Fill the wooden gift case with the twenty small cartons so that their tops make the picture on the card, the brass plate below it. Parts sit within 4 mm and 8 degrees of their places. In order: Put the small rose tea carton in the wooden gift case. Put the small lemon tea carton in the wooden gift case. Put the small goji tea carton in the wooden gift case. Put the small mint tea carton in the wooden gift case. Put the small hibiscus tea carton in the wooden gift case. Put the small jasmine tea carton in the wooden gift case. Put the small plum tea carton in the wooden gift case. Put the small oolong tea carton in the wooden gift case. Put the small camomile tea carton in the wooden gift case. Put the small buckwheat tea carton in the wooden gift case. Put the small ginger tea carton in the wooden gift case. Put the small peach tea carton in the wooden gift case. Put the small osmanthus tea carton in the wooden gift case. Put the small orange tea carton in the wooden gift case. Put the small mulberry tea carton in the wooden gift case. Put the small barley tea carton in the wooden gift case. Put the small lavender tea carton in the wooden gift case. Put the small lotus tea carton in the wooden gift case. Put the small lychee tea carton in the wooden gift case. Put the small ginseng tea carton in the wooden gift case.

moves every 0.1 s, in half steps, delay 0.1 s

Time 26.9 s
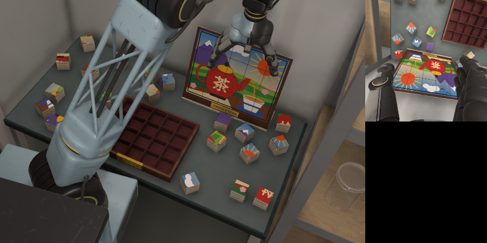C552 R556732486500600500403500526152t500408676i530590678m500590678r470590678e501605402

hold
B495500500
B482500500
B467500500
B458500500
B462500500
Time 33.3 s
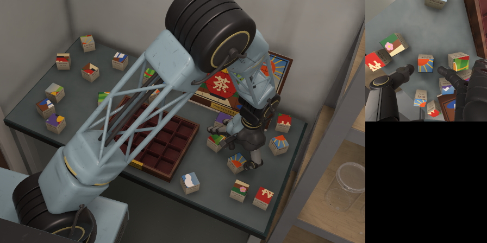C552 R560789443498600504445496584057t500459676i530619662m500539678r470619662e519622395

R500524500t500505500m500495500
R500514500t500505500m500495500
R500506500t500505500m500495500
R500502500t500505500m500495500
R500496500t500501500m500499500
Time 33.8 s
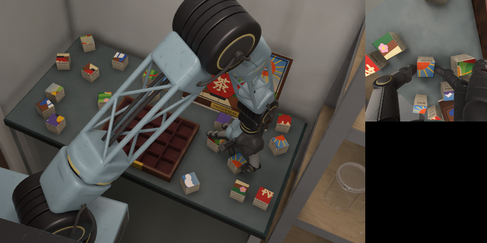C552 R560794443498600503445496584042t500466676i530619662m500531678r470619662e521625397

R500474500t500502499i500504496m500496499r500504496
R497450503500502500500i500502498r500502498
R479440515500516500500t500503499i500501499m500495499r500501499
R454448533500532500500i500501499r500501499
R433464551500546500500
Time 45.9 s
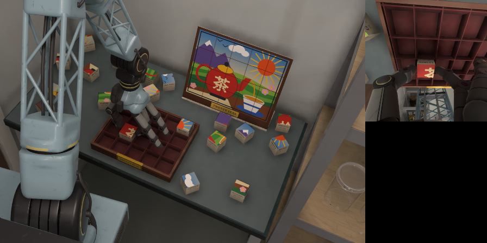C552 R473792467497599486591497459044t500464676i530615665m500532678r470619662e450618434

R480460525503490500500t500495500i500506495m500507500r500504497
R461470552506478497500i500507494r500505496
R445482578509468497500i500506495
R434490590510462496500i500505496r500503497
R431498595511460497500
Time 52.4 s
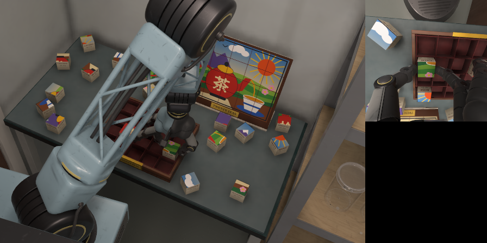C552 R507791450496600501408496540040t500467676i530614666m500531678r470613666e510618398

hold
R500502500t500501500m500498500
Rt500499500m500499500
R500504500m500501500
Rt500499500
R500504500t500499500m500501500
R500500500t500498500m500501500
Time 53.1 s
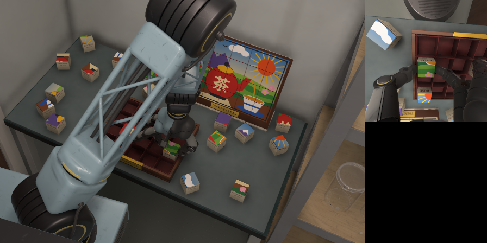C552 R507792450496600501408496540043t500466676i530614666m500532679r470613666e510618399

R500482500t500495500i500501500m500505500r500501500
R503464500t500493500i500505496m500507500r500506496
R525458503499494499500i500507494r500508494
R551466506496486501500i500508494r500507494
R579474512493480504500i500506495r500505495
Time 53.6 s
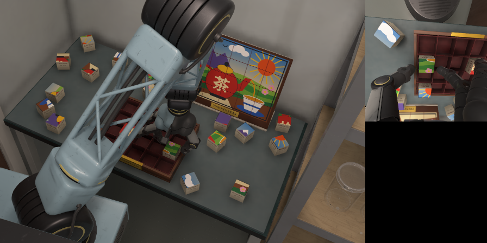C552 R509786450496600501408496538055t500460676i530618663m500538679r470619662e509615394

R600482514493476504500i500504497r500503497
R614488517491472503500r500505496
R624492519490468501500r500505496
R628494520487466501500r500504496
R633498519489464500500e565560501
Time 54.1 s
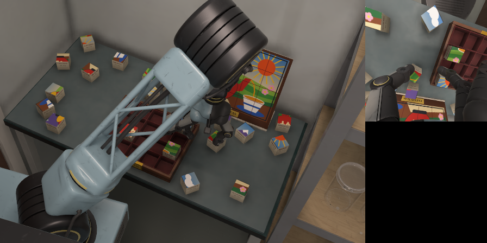C552 R535782454494600493401495516057t500459676i530625657m500539679r470623658e524623386

R634502520487464498500r500502498e561564508
R634504520489464497500r500503497
R630508522489464497500
R624510521490466496500r500504496
R616512519490470496500
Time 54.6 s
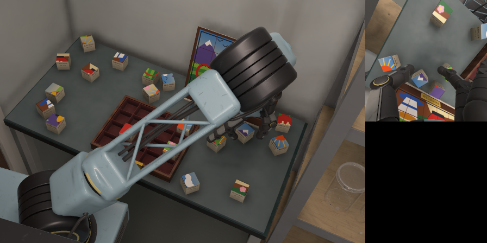C552 R569782459497598481401494485057t500458676i530624657m500539679r470621660e539640388

R606512517492472494500
R586514514493476493500
R565518512494482494500
R537518509
R513518504
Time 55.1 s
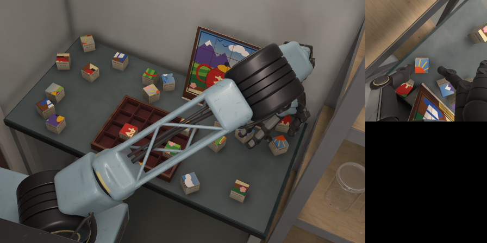C552 R594785463504597475407494463057t500458676i530624657m500539679r470621660e547654394

R500512500e504506499
R497508500500498497500
hold
hold
hold
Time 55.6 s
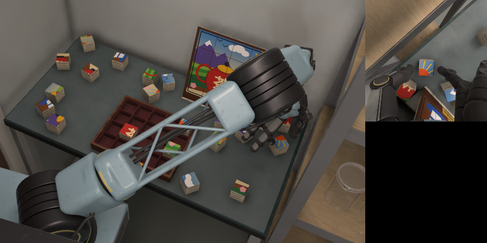C552 R596789463506596474408495461057t500458676i530624657m500539679r470621660e548656395

hold
R499512501t500502500m500497500r500503497
R496524501500502500500t500505500m500494500
R496528501t500505500
R497522500t500505500m500494500
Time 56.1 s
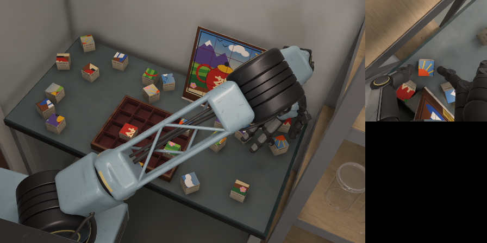C552 R595791463506596474408495462053t500460676i530624657m500537679r470621661e548657396

R499514499t500505500m500494500
R500508500t500505500m500494500
Rt500505500m500494500
R499496501t500501500m500497499
R499474501t500502499i500498502m500494498r500502498
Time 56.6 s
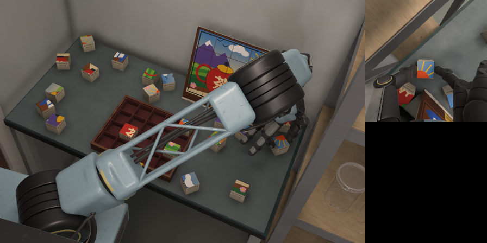C552 R595794463506596474408495462041t500466676i530624657m500530679r470620661e549659397

R494450500503504500500i500496503r500500499
R476440504501522499500i500496504m500496499r500499500
R450446509500544500500i500497503
R422460517499566501500i500495504r500502498e474466508
R405466517499580501500i500497502
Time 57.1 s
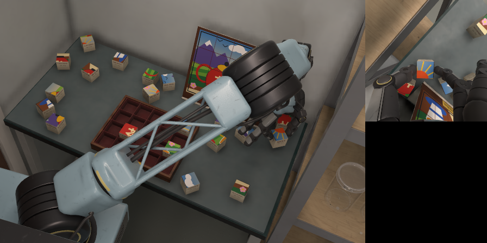C552 R590784464502597475403496477040t500465676i530621661m500529678r470614666e545651396

R389472518500590503500
R379478522500594503500
R372484524500596503500
R370488521499596501500
R368492522500596503500
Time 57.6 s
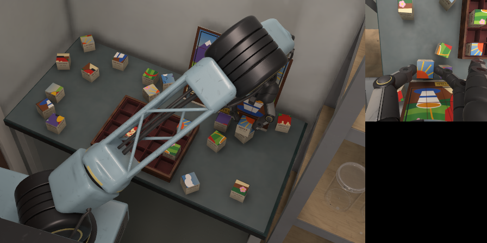C552 R562777470484597480415496552040t500466676i530612667m500529678r470613667e535640398

R368496522500596503500
R370498521501596501500e445446498
R371502519501596501500
R377504517501592501500
R389508515501588501500
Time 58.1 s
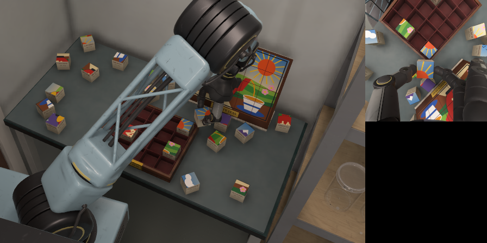C552 R528776475474597499483496598040t500466676i530612667m500529678r470613667e520625400

R408510514501576501500
R429512510501560501500
R460516505501534501500
R484516501
R499514499
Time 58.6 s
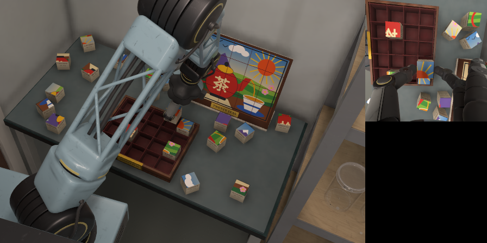C552 R507779479478597514541496591040t500466676i530612667m500529678r470613667e506617403

hold
R500502500
hold
hold
R499516501499500501500
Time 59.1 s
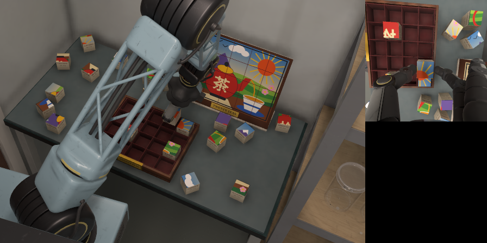C552 R507781479478596514541496591040t500466676i530612667m500529678r470613667e508619404

R500534503
R500544503
R501540501
R499530499
R500520500
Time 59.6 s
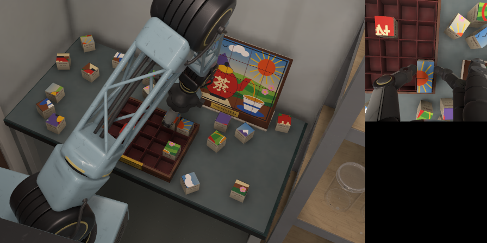C552 R507788479477596514541497591040t500466676i530612667m500529678r470613667e511623408

R500510500
R500504500
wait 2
R500500500i500505496m500497499r500504497
R500502500t500501500i500502499m500499500r500502499
R500504500t500499500i500501500m500501500r500501500
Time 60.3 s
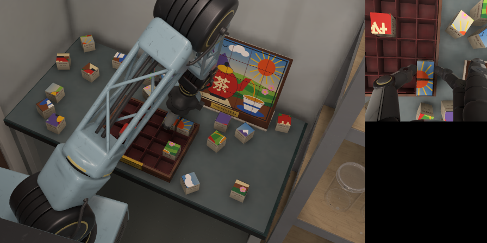C552 R507791479477596514541497591040t500466676i530612667m500529678r470613667e513625410

R500504500
Rt500499500m500501500
Rt500498500m500501500
R500484500t500496500m500503500
R503464497t500493500i500505497m500508500r500504497
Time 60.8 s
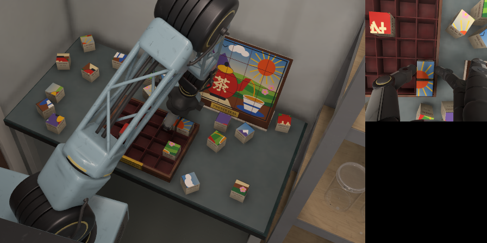C552 R507792479477596514541497591044t500464676i530612668m500531679r470613667e513626410

R523452486499506499500i500508494m500508500r500508494
R548456472497510497500t500497500i500508494r500506495
R575460460497516497500i500508493r500506495
R590462452496518496500i500506495r500505496
R604464446496520496500r500508493
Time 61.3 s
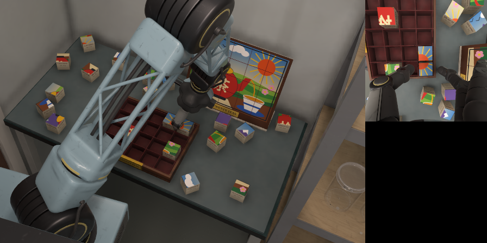C552 R518781473481597514549497587057t500458676i530620662m500539679r470618663e510619402

R612468446494522494500r500505496
R620474445493522493500i500503497r500503497
R621476447492520494500
R624480455492518494500i500502498r500502498
R628484459490516493500i500504496r500504496
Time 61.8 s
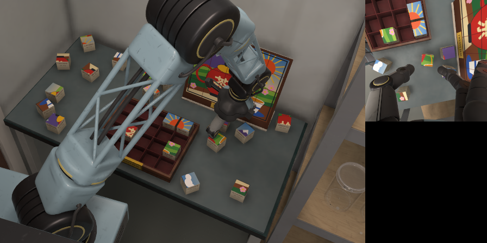C552 R548774459487598512564499577058t500458676i530622660m500539679r470621660e511616393

R625490471492510491500
R619494482492504491500e535530508
R610500496492496491500e539538515
R600506511492490491500r500503497
R583512531492482491500
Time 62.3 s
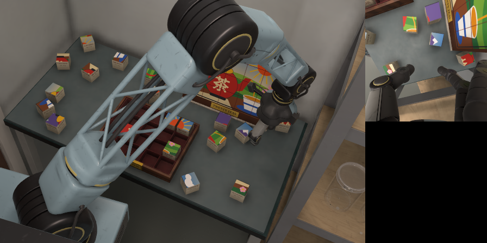C552 R576772454493600506568500573058t500459676i530622660m500539679r470622659e519622394

R567518543492476491500
R549522550494474491500
R530522546496476493500
R514520528499484496500
R504520513500494497500
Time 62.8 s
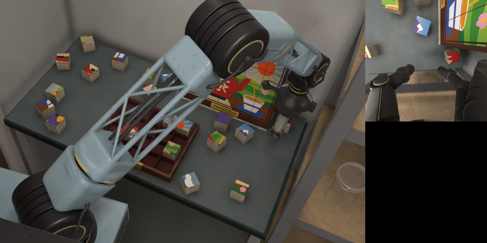C552 R593777464499600499551502586058t500459676i530622660m500539679r470621660e527634403

R499514501r500503497
R499506499
R500502500
Rr500503497
hold
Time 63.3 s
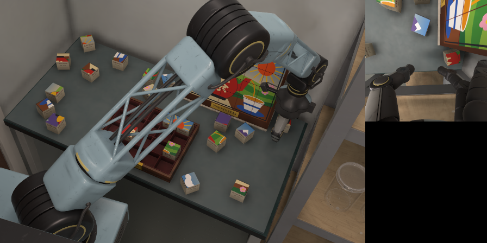C552 R593779465499600499551501586058t500459676i530622660m500539679r470620661e528636405

hold
Rr500505495
Rt500492502i500499500m500507501r500501499
Rt500477505i500489508m500522503r500491506
Rt500459503i500478514m500540502r500480512
Rt500457498i500481511m500540498r500482511
Rt500472496i500484507m500525497r500484507
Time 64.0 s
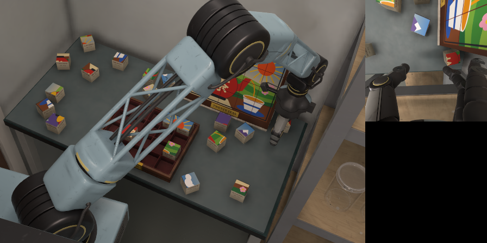C552 R593779465499600499551501586100t500438681i530607671m500562682r470606671e528636405

Rm500514497
Rt500491497
Rt500494498
R501502501t500497498
R514514517499508499500
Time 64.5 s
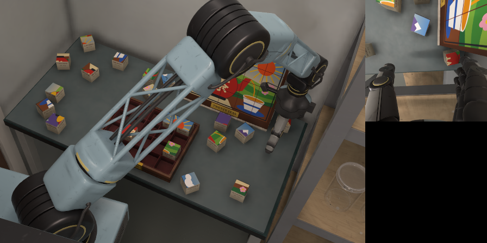C552 R593779465499600499551501586152t500407676i530590678m500591678r470590679e528636405

R529528536499514499500
R533548549500504500500
R528558546501490501500
R514558528t500500501
R504554510501494499500
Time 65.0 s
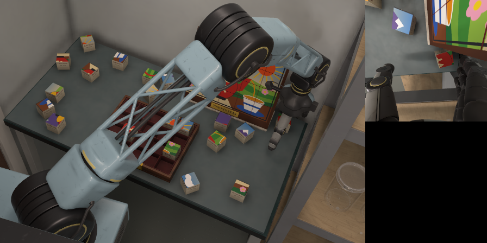C552 R599788473499600499552502585152t500407675i530591678m500591678r470590678e533647412

R500544500
R499536496t500501500
R497520497500502500500
R492508491
R486498483500504500500
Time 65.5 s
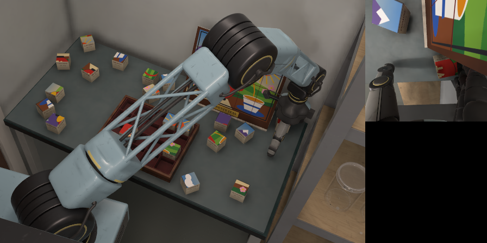C552 R599799474499600499551501586152t500408676i530591678m500591678r470590678e536653414

R481498474501508499500
R476500467500510500500
R469498463500510500500
R465500459500512500500
R461498454500514500500
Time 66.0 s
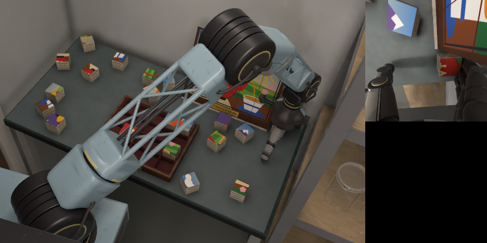C552 R595799469499600499555501583152t500408676i530591678m500591678r470590678e534648412

R457500453499514501500
R454500453499514501500
R453500454500514500500
R453498454500514500500
R451500455499514501500
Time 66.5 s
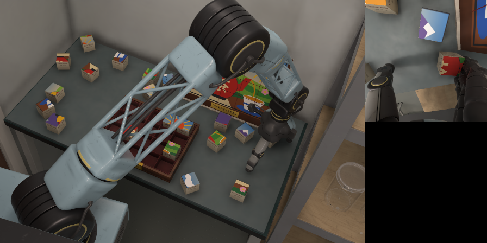C552 R583799456500600500566500575152t500408676i530591678m500591678r470590678e529639408

R452500460499514501500
R455500465500512500500
R458500468500512500500
R464500474499510501500
R472500480499508501500
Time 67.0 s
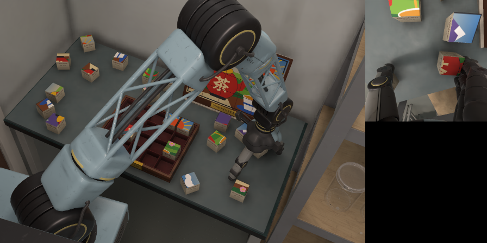C552 R572799445500600500575500567152t500408676i530591678m500591678r470590678e523632406

R478500486
R486498491500504500500
R496484499500502500500e497490489
R504468504
R506452503
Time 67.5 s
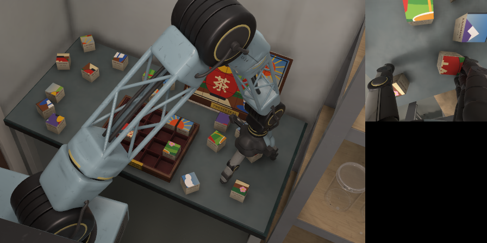C552 R567798442500600500578500563152t500408676i530591678m500591678r470590678e521629405

R501448501
R499454499
R496466496
R497480497
R497488497
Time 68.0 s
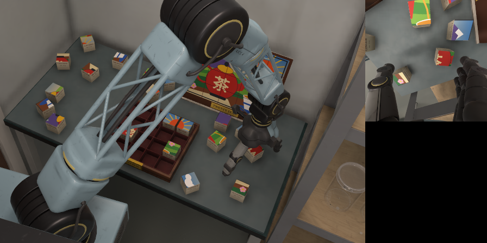C552 R567786442500600500578500563152t500408676i530591678m500591678r470590678e516622400

hold
R499498499
hold
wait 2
Ri500505498r500506497
Ri500516492r500517491
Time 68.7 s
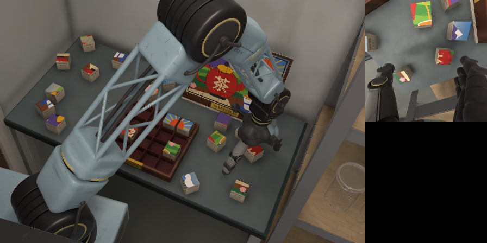C552 R567785442499600500578501563152t500408676i530591678m500591678r470590678e515621400

Ri500522487r500524486
Ri500520488r500522487
Ri500516489r500515489
Ri500512491r500511491
Ri500509493r500508494
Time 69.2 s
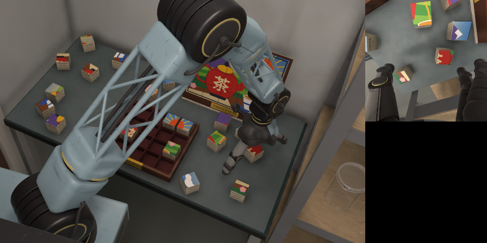C552 R567785442499600500578501563152t500408676i530618662m500591678r470618662e515621400

hold
Rt500502500m500498500
R500500503500490500500t500505500m500495500
R503498506499480499500t500508500m500492500
R504498510497468497500t500510500m500490499
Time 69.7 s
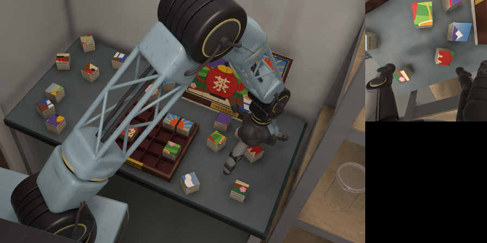C552 R567785442500600500575501567152t500411676i530625657m500586679r470625657e515621399

R504496513499460496500t500511500m500490499
R505496514499454496500t500509499m500490499
R507496513499450496500t500507500m500490500
R507498516500444494500t500506500m500490500
R507498516500442494500t500506500m500489500
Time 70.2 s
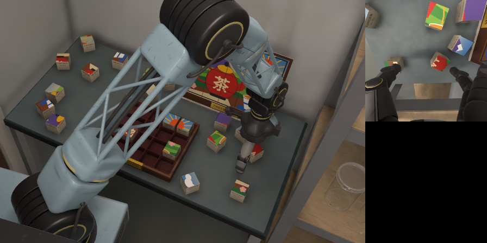C552 R568784446503600499543500590122t500425676i530625657m500570678r470625657e516622399

R507496516500440494500t500507500m500489500
R507496516502438493500t500508499m500489500
R507498516503440494500t500508499m500489500
R507500516503442494500t500508500m500489500
R508502514503444494500t500508500m500489500
